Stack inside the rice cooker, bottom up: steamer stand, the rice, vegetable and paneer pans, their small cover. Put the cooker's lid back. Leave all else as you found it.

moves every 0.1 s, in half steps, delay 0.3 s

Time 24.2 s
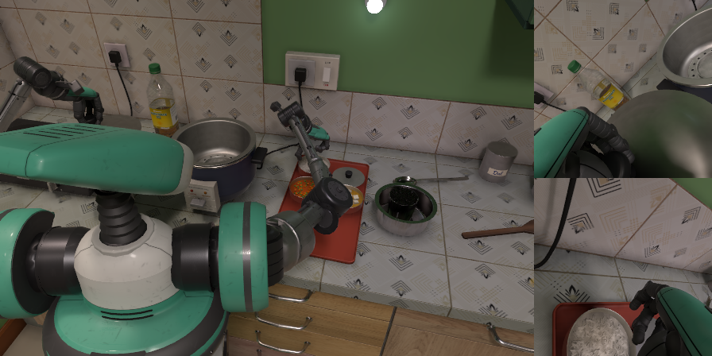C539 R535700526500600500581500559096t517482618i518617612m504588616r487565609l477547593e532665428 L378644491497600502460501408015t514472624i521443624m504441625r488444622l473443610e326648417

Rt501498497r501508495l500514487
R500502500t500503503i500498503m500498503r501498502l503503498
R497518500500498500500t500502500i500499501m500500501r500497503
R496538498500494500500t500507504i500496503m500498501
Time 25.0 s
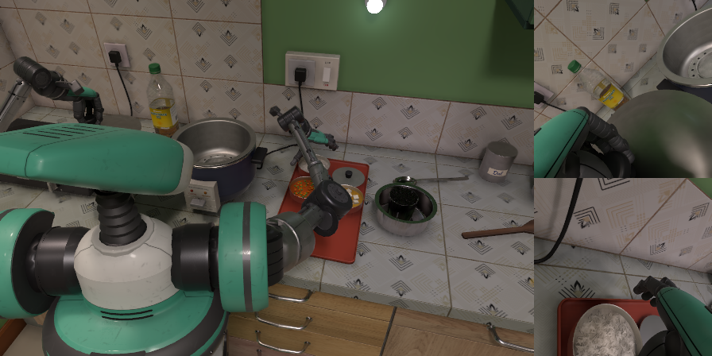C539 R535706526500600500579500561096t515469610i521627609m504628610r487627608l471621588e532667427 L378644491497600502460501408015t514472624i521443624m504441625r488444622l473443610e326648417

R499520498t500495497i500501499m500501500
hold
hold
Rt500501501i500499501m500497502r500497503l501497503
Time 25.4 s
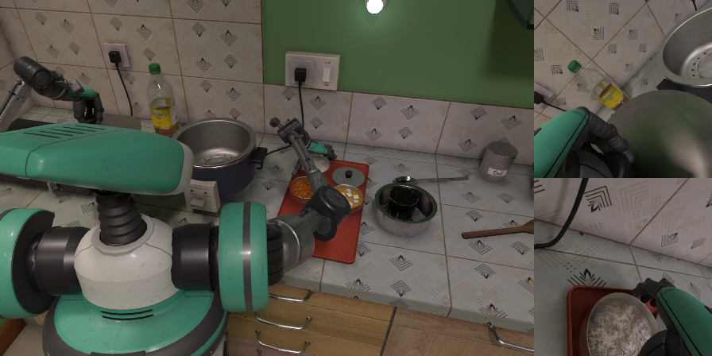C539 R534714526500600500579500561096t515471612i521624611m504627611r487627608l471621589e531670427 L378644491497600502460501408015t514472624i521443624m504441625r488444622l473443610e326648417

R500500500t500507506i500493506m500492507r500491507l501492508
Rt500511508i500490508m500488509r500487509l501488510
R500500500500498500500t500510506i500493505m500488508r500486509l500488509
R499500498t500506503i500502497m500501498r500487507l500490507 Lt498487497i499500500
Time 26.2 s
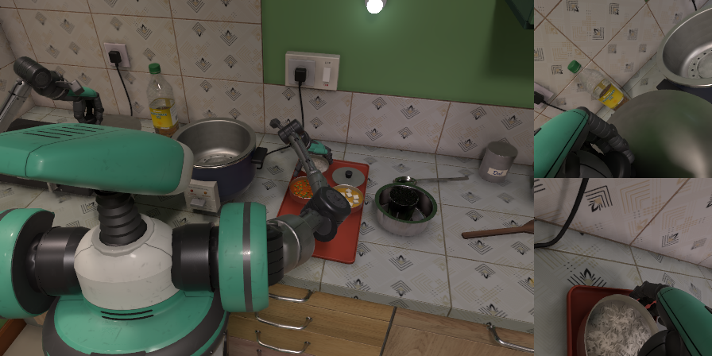C539 R535714526500600500579500561096t515481619i521622613m504619617r487609620l472601604e531670426 L378644491497600503460501408015t515472624i521442624m504441625r488444621l473443610e326648417

Rt500511503i500502499r500502499
Rt500512502r500502500
Rt500507501r500502500
Rt500497499i500498501m500499500r500506497l500516490
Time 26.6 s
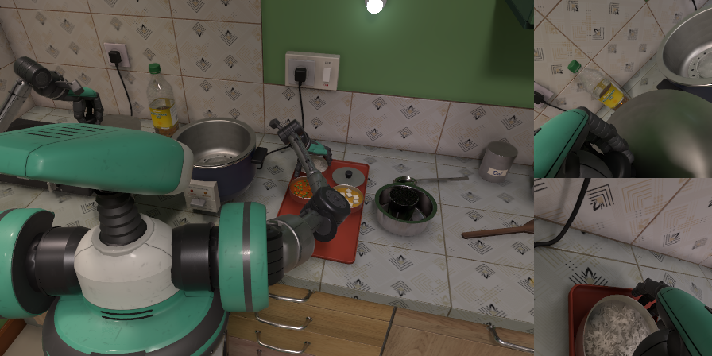C539 R534714526500600500579500561096t515490624i521625611m504620617r487611619l472596606e531670426 L378644491497600502460501408015t515472624i520442624m504441625r488444621l473443610e326648417

Rt500506501i500494503m500496501l500518489
Rt500517503i500490505m500494502
Rt500520503i500491505m500494502
Ri500494503r501499500
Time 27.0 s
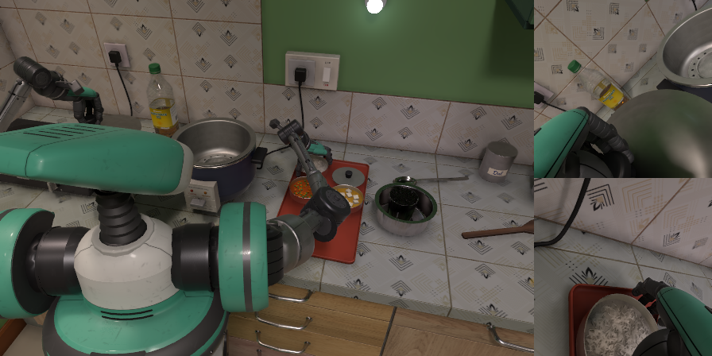C539 R534714526500600500579500561096t515495624i521623612m504619617r487617616l472610598e531670426 L378644491497600502460501408015t515472624i520442624m504441625r488444621l473443610e326648417

Rm500494501l500499501
Rr500499500
Rt500509501i500496501m500496501
R500498500t500502500i500499500m500499500l500501499
Rt500499500i500501500m500501500r500501499
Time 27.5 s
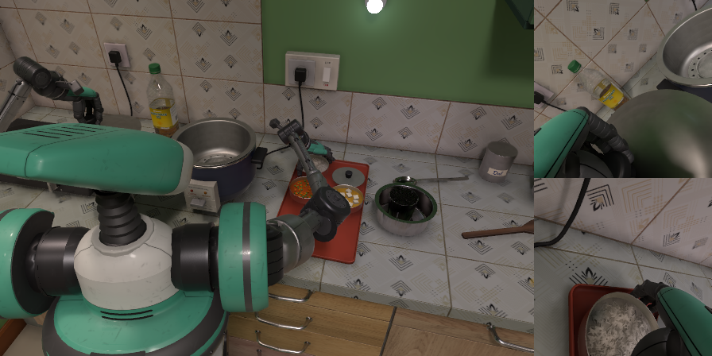C539 R534714526500600500579501561096t515500625i521619614m503618617r487616616l472614595e531670426 L378644491497600503460501408015t515472624i520442624m504441625r488444621l473443610e326648417

R500496500t500499499i500502499m500502499r500503499l500503498
Rt500498499i500502498m500503498r500504498l500504497
R499496498t500497499i500503497m500503497r500504498l500504496
Rt501489496i500506495m500507494r500507494l499506494
R498500501t502477491i500507496m500506496r500506494l499505495
Rt501477490i500505497m500503499l499505495
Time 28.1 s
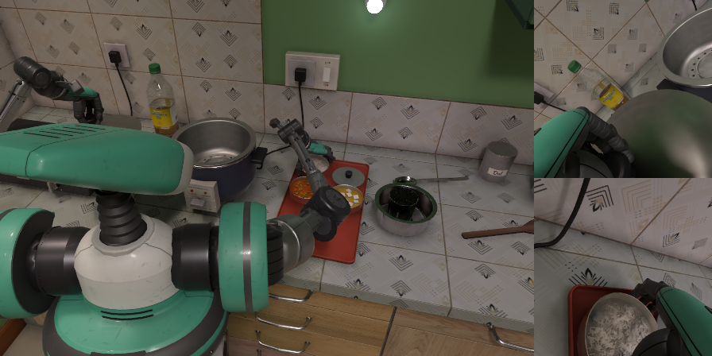C539 R534714526500600500579500561096t515497624i521622612m503621615r487620614l472616593e531670427 L378644491497600503460501408015t515472624i520442624m504441625r488444621l473443610e326648417

R498502501t496484492i500502500
R499502498t498494496r500500501l500498502
Rt499506504i500494505m501494504r500494505l501493507
R502500499t501511507i500488509m501489508r500489509l501489510
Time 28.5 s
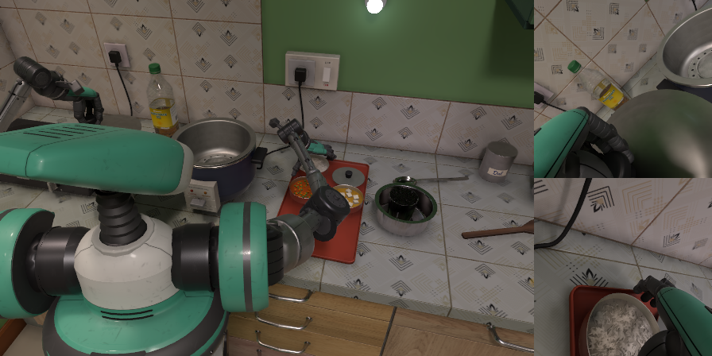C539 R534714526500600500579500561096t516473614i521628608m503626612r487626608l470622587e531670427 L378644491497600502460501408015t515472624i520442624m504441625r488444621l473443610e326648417

Rt501509505i500487510m500488509r500488509l501490509
Rt500504502i500488509m500488508r500488508l501489508
Rt500501500i500501499m500502498r500486505l501490507
Rt500501501r500486503l500491506
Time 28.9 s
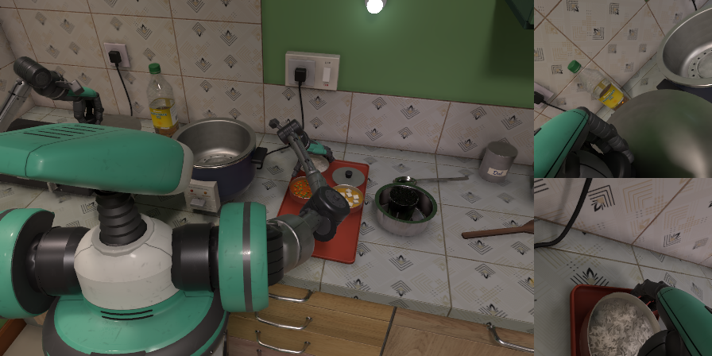C539 R534714526500600500579500561096t515481619i521619616m504618619r487617616l471611597e531670427 L378644491497600503460501408015t515472624i520442624m504441625r488444621l473443610e326648417

Rt500504502r501500500l500493504
Rt500507503r500504500l500493503
Rt500510503l500496502
Rt500509503l500501500
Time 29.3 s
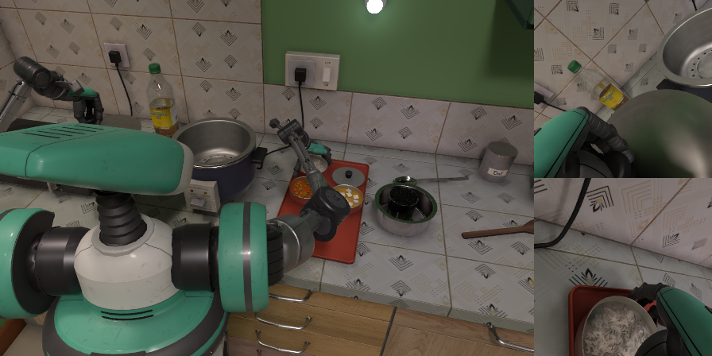C539 R534714526500600500579500561096t515483621i521620616m504619618r487606620l472599605e531670427 L378644491497600502460501408015t515472624i520442624m504441625r488444621l473443610e326648417

Rl500503499
hold
Rt500499499i500496502m500498501r500504497l500514492
Rt500509501i499491504m500495502
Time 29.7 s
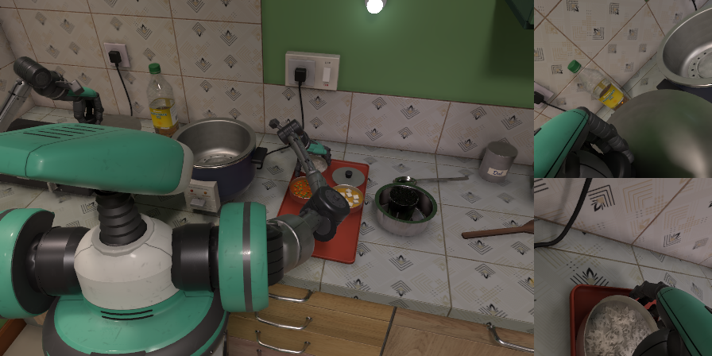C539 R534714526500600500579500561096t515492624i521620615m504620617r487610620l472598606e531670427 L378644491497600503460501408015t515472624i520442624m504441625r488444621l473443610e326648417

Rt500520502i499486506m500492503r500502498l500508495
Rt500519502r501497501
Rm500496501
Ri500489504
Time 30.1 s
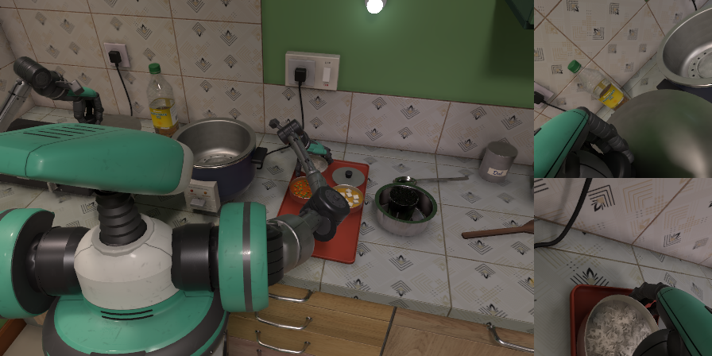C539 R534714526500600500579500561096t515497624i521615618m504615619r487613618l472610598e531670427 L378644491497600502460501408015t515472624i520442624m504441625r488444621l473443610e326648417

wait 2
R499496498
R499492498
R500484500
R502472499
R502454499
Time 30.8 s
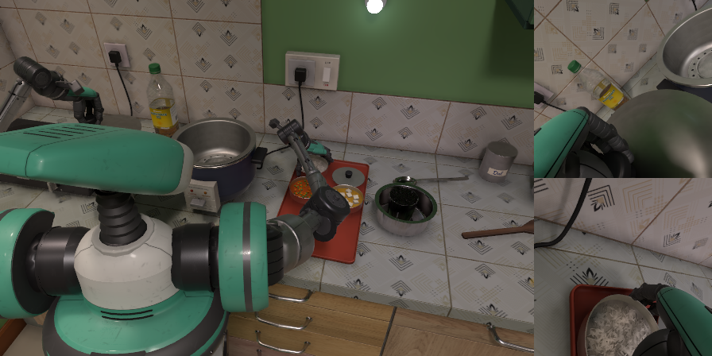C539 R534714526500600500579500561096t515498625i521615618m504615619r488611619l472610598e531670427 L378644491497600502460501408015t515472624i520442624m504441625r488444621l473443610e326648417

R499436498
R490414497502494499500
R478402493502484499500
R464394491500474500500
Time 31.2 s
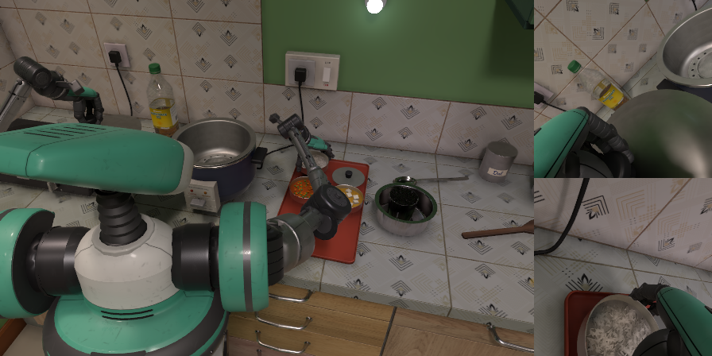C539 R534706526500600500579500561096t515498625i521615618m504615619r488611619l472610598e532668427 L378644491497600502460501408015t515472624i520442624m504441625r488444621l473443610e326648417

R455394488500466500500
R449394487499460498500e511462505
R448396485499460498500
R446398487500460500500t502516501i499490503r499499500
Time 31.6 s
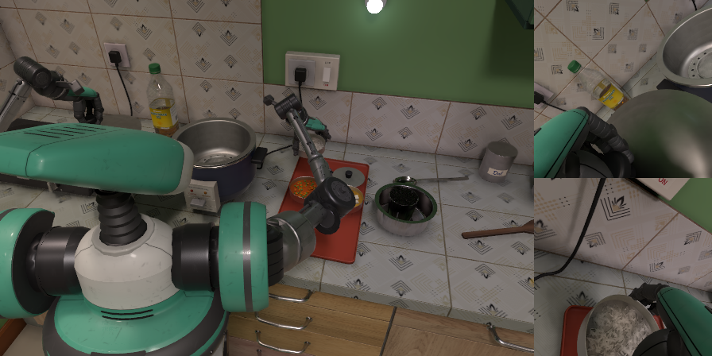C539 R528686525500600500568500573096t515498625i521615618m504615619r488611619l472610598e534662428 L378644491497600502460501408015t515472624i520442624m504441625r488444621l473443610e326648417

R442404485500460500500
R430420481500460500500
R416442479498460501500
R401468477498462501500
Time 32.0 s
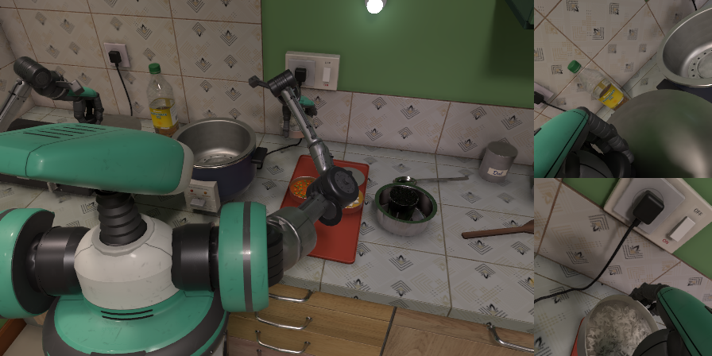C539 R517666523501600500544500590096t516498625i521615618m504615619r487610619l472610598e534655430 L378644491497600502460501408015t515472624i520442624m504441625r488444621l473443610e326648417

R394486475500464500500t499516502r501499500
R387500472500464500500t499520503i500484507m500489505l500494504e478510511
R387502472500464500500t499523503e475506513
R387502472500464500500e469508515
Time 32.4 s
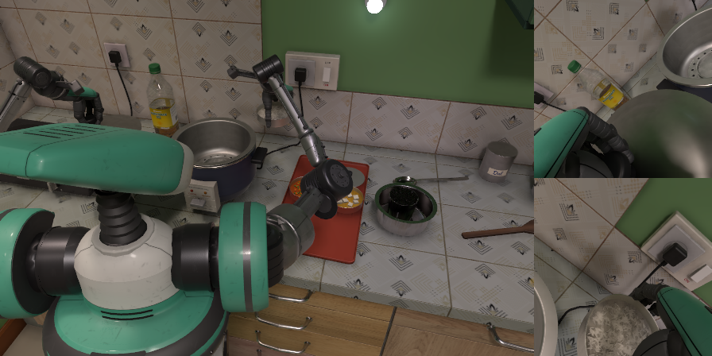C539 R497658518500600500519500598096t516498625i521614618m504615619r487610619l472610598e530654433 L378644491497600502460501408015t515472624i520442624m504441625r488444621l473443610e326648417

R388506474500464500500t500526503m500493502r500501500e464510516
R394524475500466503500e466520512
R403546478500468503500e473526507
R430576484500478500500 Lt496487496i501500500
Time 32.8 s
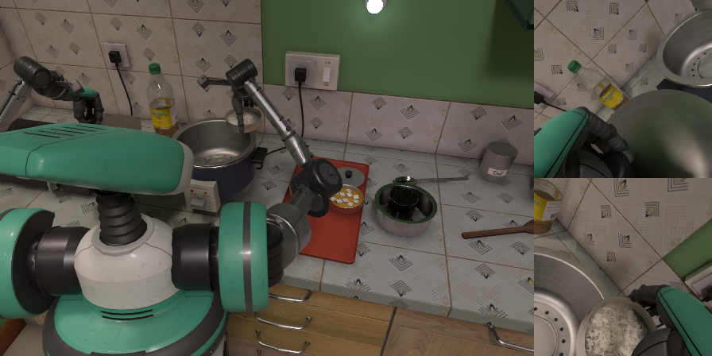C539 R474659513501600500493500600096t515496625i522614619m504613622r488610619l472604602e524655436 L378644491497600502460501408015t515472624i520442624m504441625r488444621l473443610e326648417

R456594490500486500500
R481606494
R495602496
R502582499
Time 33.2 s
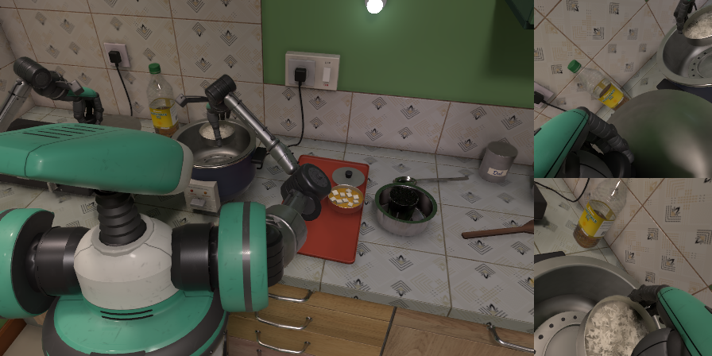C539 R459673510501600500476500597096t515495625i522615619m504614622r488611619l472604602e520663436 L378644491497600502460501408015t515472624i521442624m504441625r488444621l473443610e326648417

R502556499
R502526499
R500508497
hold
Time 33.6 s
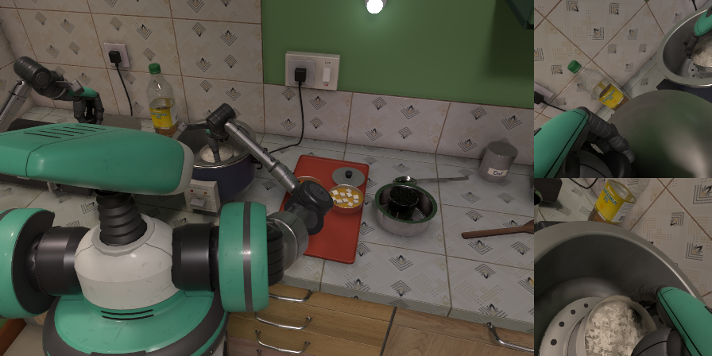C539 R458690510500600500476500597096t515495625i522615619m504614622r488611619l472604602e522671432 L378644491497600502460501408015t515472624i521442624m504441625r488444621l473443610e326648417

hold
R499506498m501493501r500499501
R498516497
R498520497500498500500
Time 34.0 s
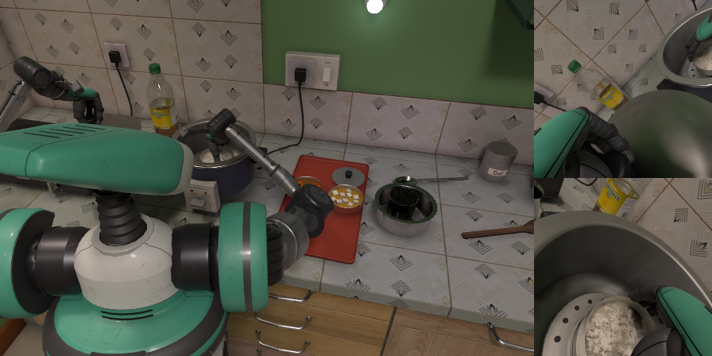C539 R458692510500600500476500597096t515495625i522615619m504614622r488611619l472604602e522672431 L378644491497600503460501408015t515472624i521442624m504441625r488444621l473443610e326648417

R499518498t501520503i499488505m500495501r500498501
R500512500t500506502i499496502m500498501r500499500
Rt500499500i500500499m500501500r500501499l500501500
Rt500499499i500500499m500501499r500502499l500501499
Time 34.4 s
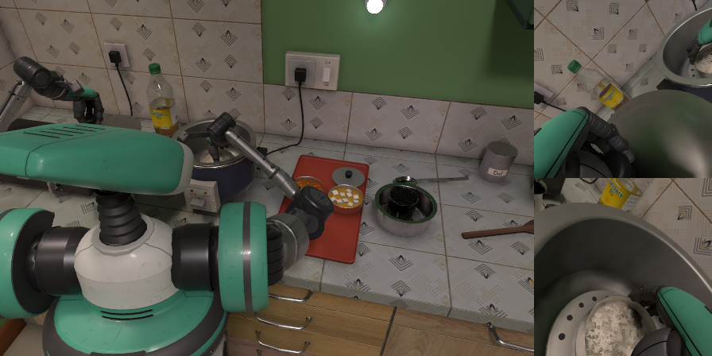C539 R458696510500600500475500597096t515495625i522616619m505614622r488611619l472604602e522673430 L378644491497600502460501408015t515472624i521442624m504441625r488444621l473443610e326648417

Rt500498499i500501499m500502498r500503498l500502498
R502500499t500498499i500502499m500502498r500503498l500504497
Rt500493496i500505496m500505496r500506496l500507495
Rt500486493i500509493m500509493r500509494l500511492
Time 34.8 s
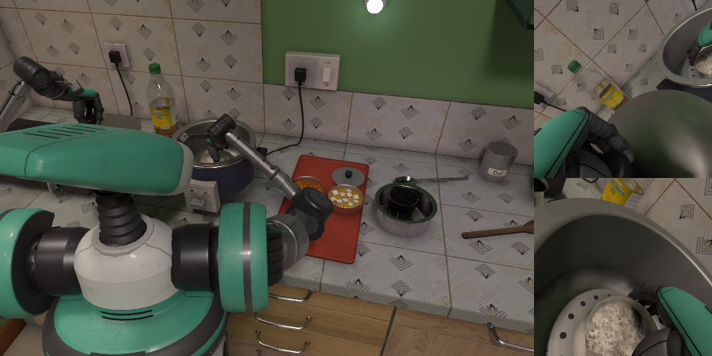C539 R458696510500600500475501597096t515493624i522617618m504616621r488613618l472603603e522673430 L378644491497600502460501408015t515472624i521442624m504441625r488444621l473443610e326648417

Rt500483491i499506495m500505495
R500498500t502487493i499501499m500502498l498511491
R500494500t499493496i500497502
R499474498t499497498
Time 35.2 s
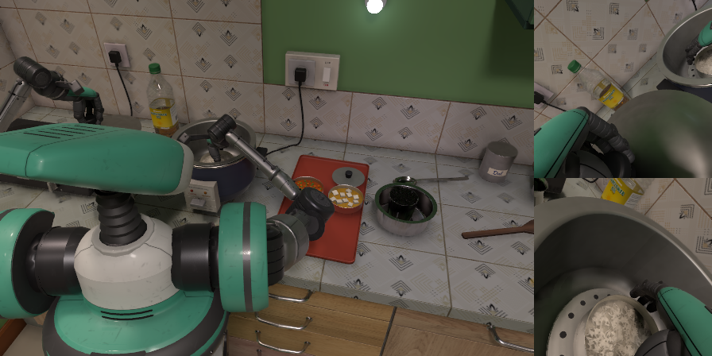C539 R458696510500600500475500597096t515479618i522625612m504624614r488622612l473612597e522674430 L378644491497600503460501408015t515472624i521442624m504441625r488444621l473443610e326648417

R499448498i500499501
R500416500e497462520 Lt497487497i499500500
R502396499e495450523
R506388498500502500500
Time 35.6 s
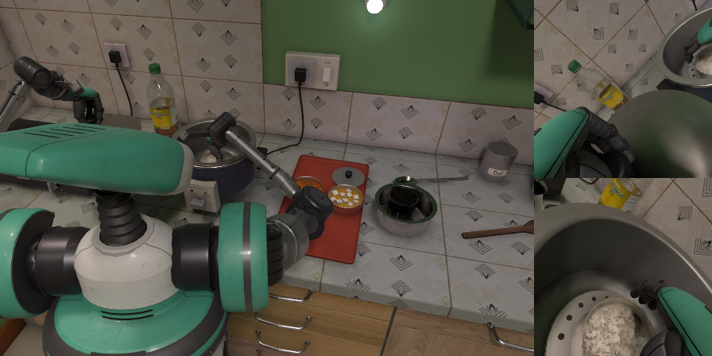C539 R458691510500600500475500597096t515472613i521622614m504623615r488623611l471619591e522672431 L378644491497600502460501408015t515472624i521442624m504441625r488444621l473443610e326648417

R515392494
R543414489500504500500
R574438484500508500500t501497498i500502498m500502498r500503498l500502497
R599470481500512500500t501496497i500503497m500503497r500504497l499503496
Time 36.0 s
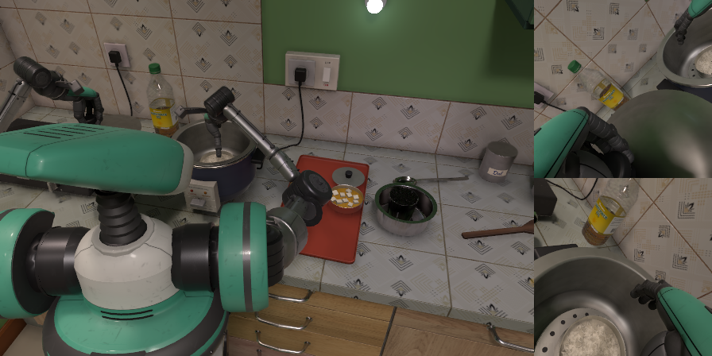C539 R459670509500600500476500597096t514472613i521622614m504623615r488623611l471619591e521662436 L378644491497600503460501408015t515472624i521442624m504441625r488444621l473443610e326648417

R610488478500514500500
R613500476500514500500l499503497
R612500474500514500500
R610502476499514498500e569498441
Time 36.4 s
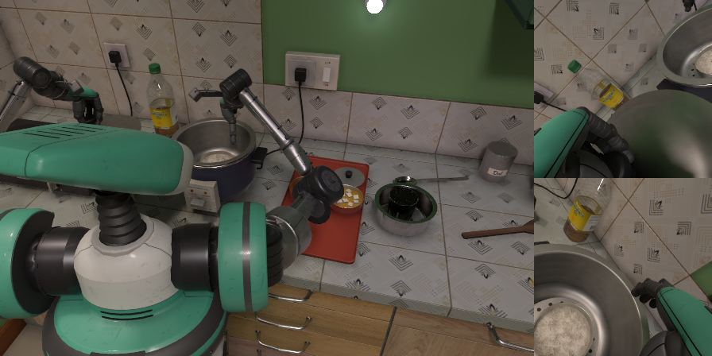C539 R477662506500600500483500599096t515468611i521625611m504626612r488626609l471619590e531660431 L378644491497600502460501408015t515472624i521442624m504441625r488444621l473443610e326648417

R611504477499514498500
R611514477499512498500
R607528478498512501500
R597550480498512501500
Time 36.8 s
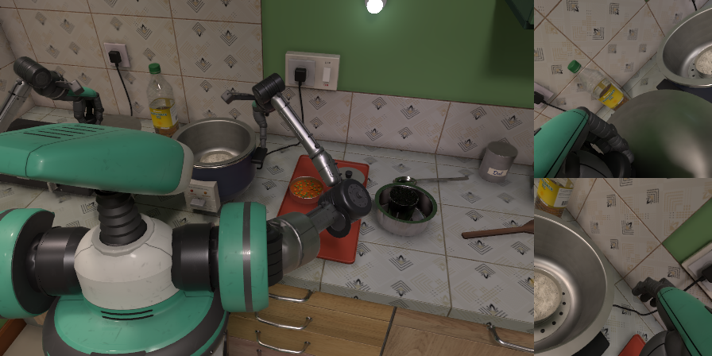C539 R499662500500600501493499600096t515468610i521625611m504626612r488627608l470622587e544660419 L378644491497600503460501408015t515472624i521442624m504441625r488444621l473443610e326648417

R583570482500510500500
R564590486499508498500
R546600489
R530604494500504500500
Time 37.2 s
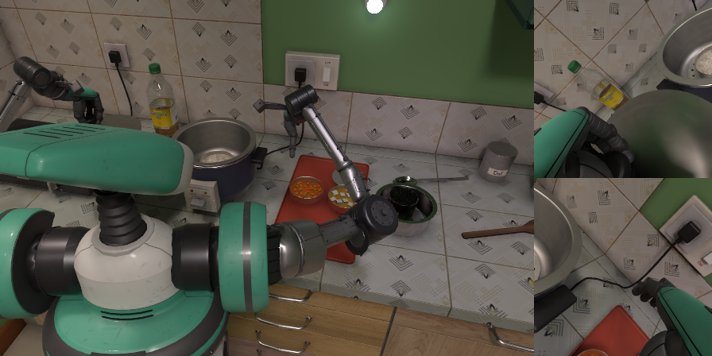C539 R519671496500600500501500600096t515468610i521625611m504626612r488627608l470622587e555661404 L378644491497600502460501408015t515472624i521442624m504441625r488444621l473443610e326648417

R521600495
R512580496e509500474
R508556497
R504528499
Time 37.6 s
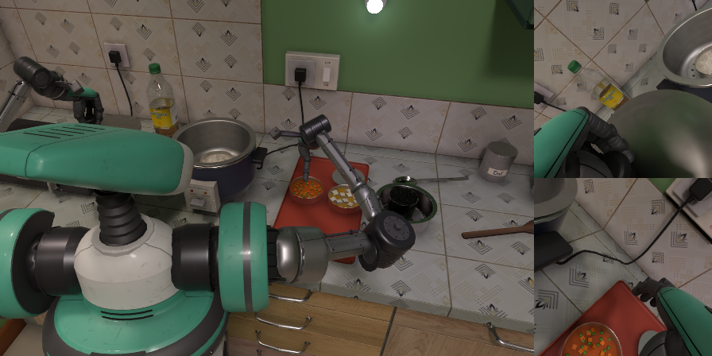C539 R527692495500600500504500600096t515468610i521625611m504626612r488627608l470622587e559662394 L378644491497600502460501408015t515472624i521442624m504441625r488444621l473443610e326648417

hold
R502498499500502500500
hold
R500498500
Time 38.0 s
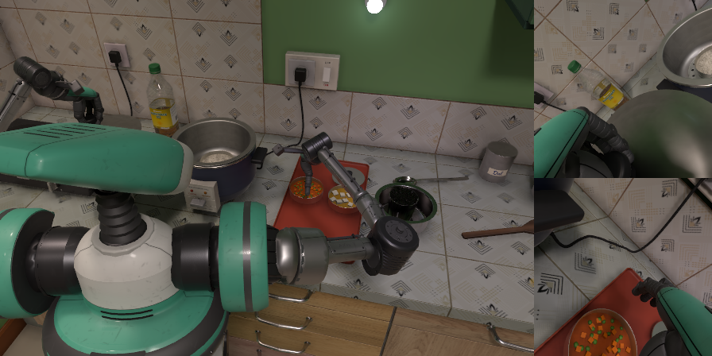C539 R528700494500600500504500600096t515468610i521625611m504626612r488627608l470622587e560662392 L378644491497600503460501408015t515472624i521442624m504441625r488444621l473443610e326648417

R500502500
R499518498
R499536498500502500500
R499552498500504500500
R499556498500504500500
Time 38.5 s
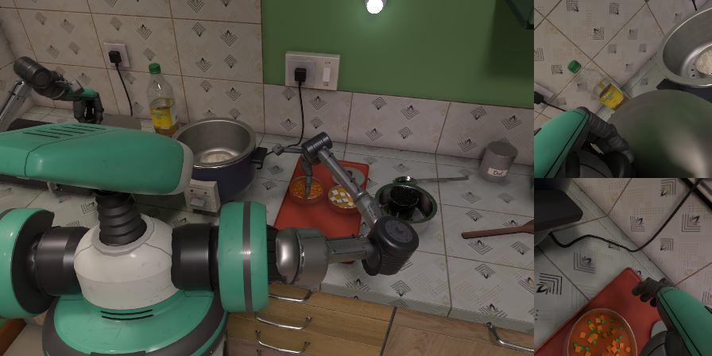C539 R528700494500600500505500600096t515468610i521625611m504626612r488627608l470622587e560662392 L378644491497600503460501408015t515472624i521442624m504441625r488444621l473443610e326648417

R499550498
R499538498500502500500
R500520500
R500506500
